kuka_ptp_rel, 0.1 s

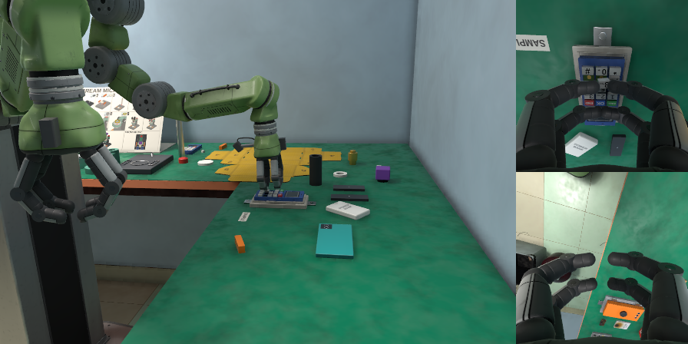R joints 32 -7 76 50 105 165 47, 449 -429 201, 0 0 -100, 90 44 0, 14, tips 18 -15 130, 18 15 130, -18 14 130, -18 -14 130. L joints 2 -18 62 56 38 -116 -44, 500 215 42, 9 2 -100, -17 99 0, 8, tips 18 14 133, 18 -11 129, -18 -6 130, -18 6 130. Torso joints 699. Base. Camera 845 -833 398, -33 90 -27, 94 34 -3

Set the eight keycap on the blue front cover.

R: GRIP(14.1)
L: GRIP(0.0)
L: SET_index({index_x 0.0, index_y -1.5, index_z 0.5})
